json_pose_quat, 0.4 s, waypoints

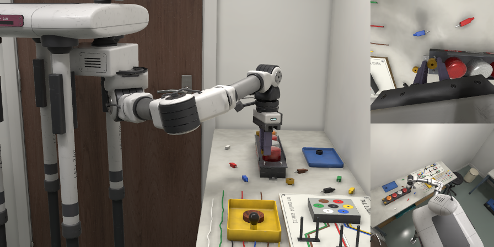R 661 67 945, 0 -1 -100, -50 86 -1, 24. Base. Camera 906 -1405 1389, -31 92 -24, 95 32 0
{"arm": {"position": [0.661, 0.067, 0.945], "rotation": [0.002, 0.260, -0.966, 0.007], "gripper": 0.024}, "base": [0.000, 0.000, 0.000]}

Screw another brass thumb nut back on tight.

{"arm": {"position": [0.659, 0.074, 0.916], "rotation": [0.001, 0.369, -0.929, 0.007], "gripper": 0.000}}
